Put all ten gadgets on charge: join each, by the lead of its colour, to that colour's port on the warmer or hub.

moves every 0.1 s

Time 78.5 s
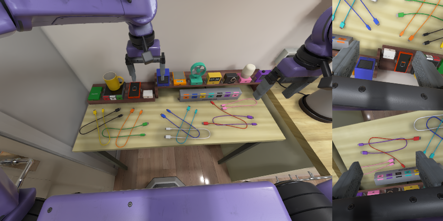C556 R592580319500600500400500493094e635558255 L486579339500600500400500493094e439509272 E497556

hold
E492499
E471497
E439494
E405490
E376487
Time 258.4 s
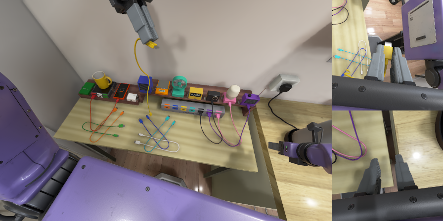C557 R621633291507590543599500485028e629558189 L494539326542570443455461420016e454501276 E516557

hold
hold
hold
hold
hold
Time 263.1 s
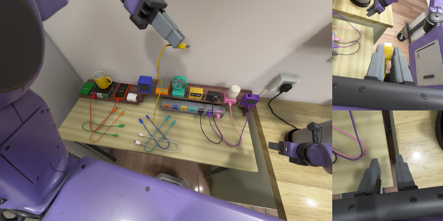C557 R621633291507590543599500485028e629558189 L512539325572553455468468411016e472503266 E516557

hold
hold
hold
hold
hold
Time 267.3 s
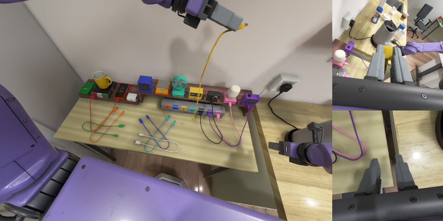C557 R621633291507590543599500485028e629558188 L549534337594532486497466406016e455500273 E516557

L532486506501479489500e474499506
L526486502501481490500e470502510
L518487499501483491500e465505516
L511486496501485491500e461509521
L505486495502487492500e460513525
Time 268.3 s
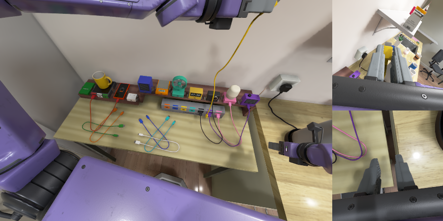C557 R621633291507590543599500485028e629558189 L559524336597510523525467409016e431507287 E516557

L499497497e495502502
L499498498500499499500e497501500
Le499501500
hold
hold
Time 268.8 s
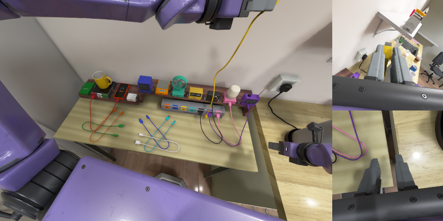C557 R621633291507590543599500485028e629558189 L559523335597509525526467409016e429508287 E516557

hold
hold
hold
hold
hold
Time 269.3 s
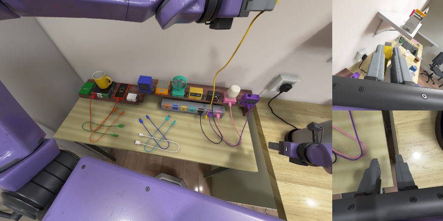C557 R621633291507590543599500485028e629558189 L558523335597508525526467409016e429508288 E516557

hold
hold
hold
hold
hold
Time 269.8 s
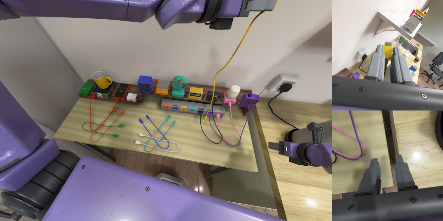C557 R621633291507590543599500485028e629558189 L559523335597508525526467409016e429508287 E516557

hold
hold
hold
hold
hold
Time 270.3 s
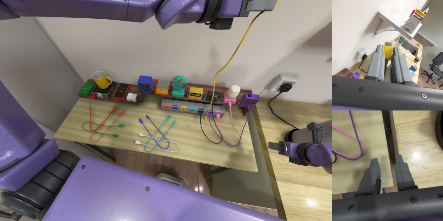C557 R621633291507590543599500485028e629558189 L559523335597508525526467409016e429508287 E516557

hold
hold
hold
hold
hold
L501502499500499503500
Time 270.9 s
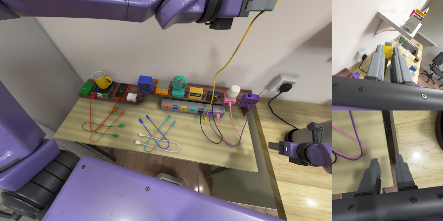C557 R621633291507590543599500485028e629558189 L559523335597508525526467409016e429508287 E516557

L504504498500497506500e499504507
L507507496499494510500e496517526
L508509495499493514500
L510512492498491518500
L512515489497491520500
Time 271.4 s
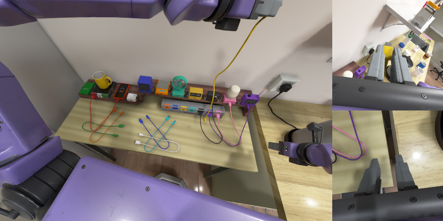C557 R621633291507590543599500485028e629558188 L561526334592522532537470412016e429512295 E516557

L518517480498489521500
L523517472499488521500
L529517462502487519500e549476466
L533517456504487517500e553483469
L534520453506487515500e556490474
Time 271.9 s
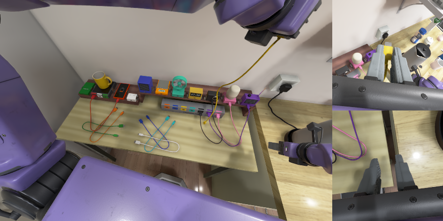C557 R621633291507590543599500485028e629558189 L571533323576546545558483420016e446504286 E516557

L532525453506487514500e557497480
L523536460504486513500e552503487
L512549469502484511500e545508493
L497558483500484508500e533508496
L486564495499484505500e523507498
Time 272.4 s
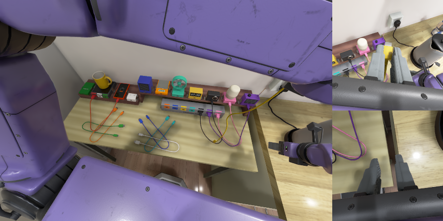C557 R621633291507590543599500485028e629558189 L579548308556556562575499433016e466505280 E516557

L478565504498485503500e516508506
L475566507497485503500e514510509
L473565510497486502500e513509510
L471564512497487502500e512508507
L468561515498488502500
